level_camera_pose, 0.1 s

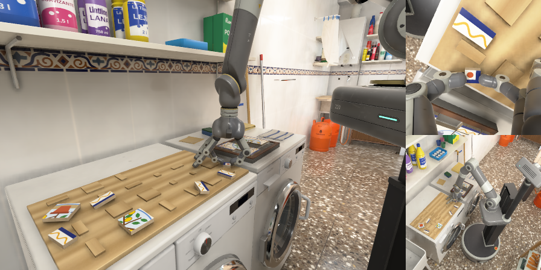R 83 299 694, -3 100 0, -99 -3 15, 19, tips 0 -23 158, 30 109 170, 0 19 160, -30 115 164. Base. Camera 324, 0 27 96, 100 1 0
R521575423497600500401497515019t500500500i500500500m500500500r500500500 B500500500

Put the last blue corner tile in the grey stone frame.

R521573423497600500401497515004t500506497i500500499m500490496r500492505
